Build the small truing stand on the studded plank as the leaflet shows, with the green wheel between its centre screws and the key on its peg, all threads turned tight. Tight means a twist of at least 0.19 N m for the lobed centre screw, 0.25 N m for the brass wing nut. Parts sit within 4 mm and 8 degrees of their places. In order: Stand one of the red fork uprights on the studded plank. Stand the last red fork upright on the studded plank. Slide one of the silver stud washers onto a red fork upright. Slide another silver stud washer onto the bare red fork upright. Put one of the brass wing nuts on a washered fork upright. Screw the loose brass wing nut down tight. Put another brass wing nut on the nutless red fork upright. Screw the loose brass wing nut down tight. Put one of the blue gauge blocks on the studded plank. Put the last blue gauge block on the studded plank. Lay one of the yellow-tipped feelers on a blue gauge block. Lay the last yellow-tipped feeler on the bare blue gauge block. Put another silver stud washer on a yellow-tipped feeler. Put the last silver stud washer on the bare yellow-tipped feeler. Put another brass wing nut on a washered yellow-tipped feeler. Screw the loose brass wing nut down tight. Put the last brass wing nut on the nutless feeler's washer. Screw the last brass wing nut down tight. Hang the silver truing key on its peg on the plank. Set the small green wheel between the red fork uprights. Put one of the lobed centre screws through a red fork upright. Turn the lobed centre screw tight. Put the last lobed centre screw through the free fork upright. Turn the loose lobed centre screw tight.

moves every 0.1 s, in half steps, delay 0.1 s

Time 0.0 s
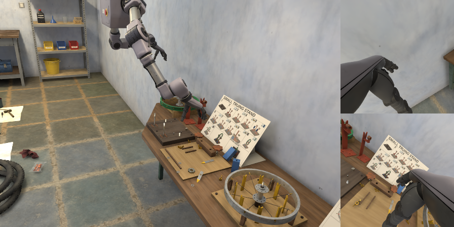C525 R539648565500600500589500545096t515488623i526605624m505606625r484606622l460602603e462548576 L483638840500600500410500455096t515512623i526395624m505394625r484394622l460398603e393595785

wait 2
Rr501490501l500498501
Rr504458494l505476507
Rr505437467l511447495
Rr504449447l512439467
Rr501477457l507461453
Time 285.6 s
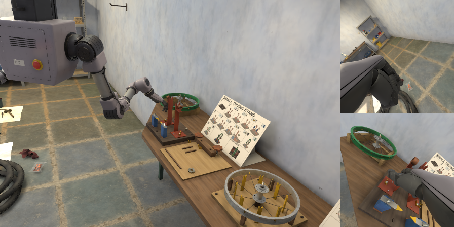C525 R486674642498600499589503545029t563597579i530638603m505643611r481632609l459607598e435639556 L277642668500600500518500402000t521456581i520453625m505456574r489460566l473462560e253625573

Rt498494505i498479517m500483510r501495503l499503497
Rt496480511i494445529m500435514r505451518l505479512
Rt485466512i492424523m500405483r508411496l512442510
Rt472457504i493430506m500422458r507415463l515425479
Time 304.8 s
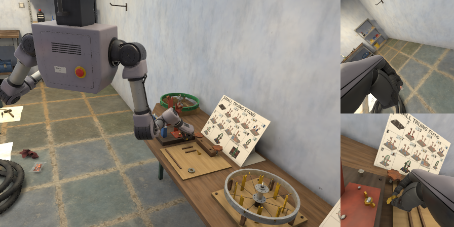C525 R538701601507598518599491511000t514537625i521553626m505544566r488541559l473538554e480642514 L327642651500600500518500402000t521456581i520453625m505456574r489460566l473462560e303625556

hold
R494500478498498501500
R487500453499498503500
R479502426497496503500
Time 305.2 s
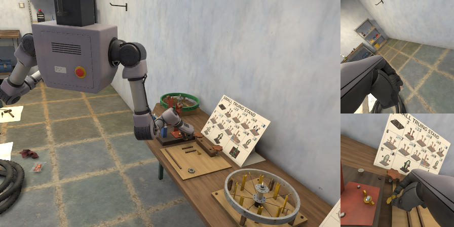C525 R538701598506598518599491512000t515537625i521554626m505544566r488541559l473538554e480642513 L327642652500600500518500402000t521456581i520453625m505456574r489460566l473462560e302625556

R476504414497496503500
R474502411498494505500
R474502409498494505500t502506498i500493497
R475502406495494504500i500494497
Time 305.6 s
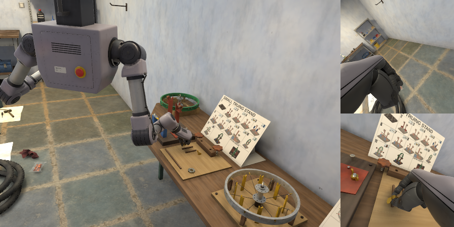C525 R532701578502599516599495516000t515537625i521553626m505544566r488541559l473538554e480637491 L327642651500600500518500402000t521456581i520453625m505456574r489460566l473462560e302624556

R477502412495494504500t502507498i500493497
R478500424t502506498i500495498
R483502439499496503500
R489516466499498503500
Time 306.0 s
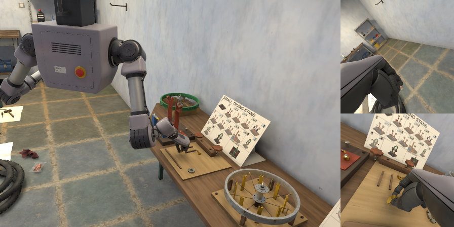C525 R528701564500599514598497519000t515537624i521553626m505544566r488541559l473538554e480631479 L327642651500600500518500402000t521456581i520453625m505456574r489460566l473462560e302624556

R497528488
R500524500
R501514502
hold
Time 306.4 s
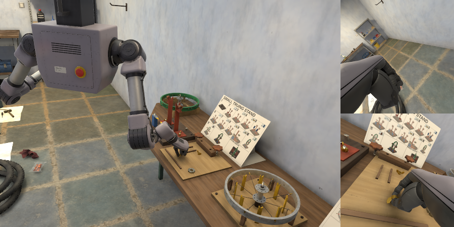C525 R527705561499599514598498520000t515537624i521553626m505544566r488541559l473538554e479630476 L327642652500600500518500402000t521456581i520453625m505456574r489460566l473462560e303625556

hold
R500500500
hold
Rt501504499i500496499
Rt500501500i500498500
Rt500499500i500500499
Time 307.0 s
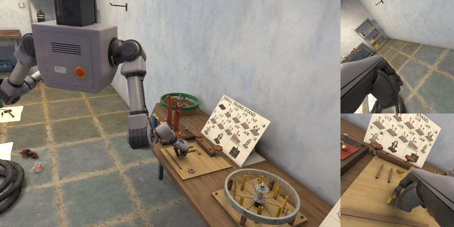C525 R527706561499599514598498520000t515537624i521554626m505544566r488541559l473538554e479630476 L327642651500600500518500402000t521456581i520453625m505456574r489460566l473462560e303625556

Ri500500499
Rt500499500i500501500
Ri500502500
Rt500497500i500503500
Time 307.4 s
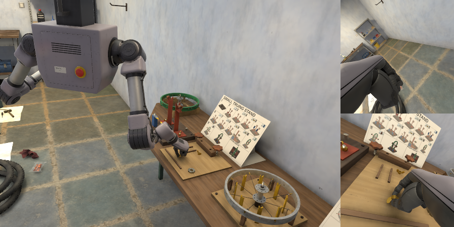C525 R527706561499599514598498520000t514535625i521555626m505544566r488541559l473538554e479630476 L327642651500600500518500402000t521456581i520453625m505456574r489460566l473462560e303625556

Rt501494500i501508500m500500502r500499502l500500502
Rt501491500i501510500m500499505r500499504l500499504
Rt500489500i501512500m500500505r500499505l500499504
Rt500493500m500500505r500500504l500499503
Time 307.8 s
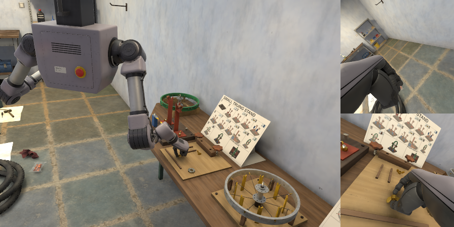C525 R527706561499599514598498520011t515528625i522564626m505544570r489540562l473538556e479630476 L327642651500600500518500402000t521456581i520453625m505456574r489460566l473462560e303625556

Rm500500503r500500503l500500502
hold
Rl500500501
Rm500500501r500500501
R500494500
R500488500
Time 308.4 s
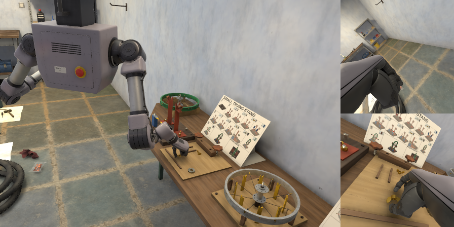C525 R527706561499599514598498520019t515523625i523570626m505544574r489540566l473537559e479630476 L327642651500600500518500402000t521456581i520453625m505456574r489460566l473462560e303625556

hold
hold
hold
R509500500
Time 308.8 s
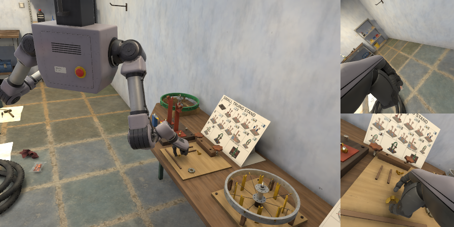C525 R527704561499599514598498520019t515523625i523570626m505544574r489540566l473537559e479629476 L327642651500600500518500402000t521456581i520453625m505456574r489460566l473462560e303625556

R518500501
R520500504
R517500508
R513500509
